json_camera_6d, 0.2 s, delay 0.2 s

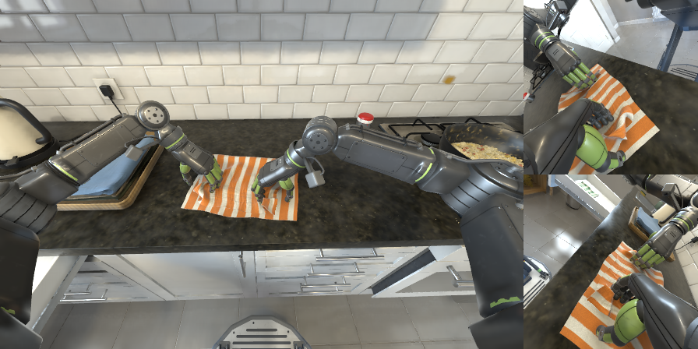R 36 67 525, 10 70 71, -99 2 13, 56, tips 15 11 124, 21 82 125, 4 82 125, -13 82 122, -28 85 110. L -182 32 561, -10 68 72, -97 -24 9, 56, tips 15 -11 124, 21 -82 125, 4 -82 125, -12 -82 122, -27 -84 110. Base. Head 0 45. Camera 1354, 0 -71 -71
{"right": {"position": [0.036, 0.067, 0.525], "rotation": [-0.078, 0.714, -0.696, -0.992, 0.017, 0.129], "gripper": 0.056, "thumb": [0.015, 0.011, 0.124], "index": [0.021, 0.082, 0.125], "middle": [0.004, 0.082, 0.125], "ring": [-0.013, 0.082, 0.122], "little": [-0.028, 0.085, 0.110]}, "left": {"position": [-0.182, 0.032, 0.561], "rotation": [-0.240, 0.689, -0.684, -0.966, -0.243, 0.094], "gripper": 0.056, "thumb": [0.015, -0.011, 0.124], "index": [0.021, -0.082, 0.125], "middle": [0.004, -0.082, 0.125], "ring": [-0.012, -0.082, 0.122], "little": [-0.027, -0.084, 0.110]}, "base": [0.000, 0.000, 0.000], "head": [-0.001, 0.785]}

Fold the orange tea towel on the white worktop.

{"right": {"position": [0.038, 0.069, 0.524], "rotation": [-0.045, 0.718, -0.694, -0.996, 0.023, 0.088], "gripper": 0.055, "thumb": [0.015, 0.011, 0.125], "index": [0.021, 0.081, 0.125], "middle": [0.004, 0.083, 0.125], "ring": [-0.013, 0.082, 0.122], "little": [-0.028, 0.085, 0.110]}, "left": {"position": [-0.186, 0.033, 0.561], "rotation": [-0.280, 0.684, -0.673, -0.956, -0.259, 0.135], "gripper": 0.056, "thumb": [0.015, -0.011, 0.124], "index": [0.021, -0.082, 0.126], "middle": [0.004, -0.082, 0.125], "ring": [-0.013, -0.083, 0.121], "little": [-0.027, -0.084, 0.110]}, "base": [0.000, 0.000, 0.000], "head": [0.000, 0.785]}
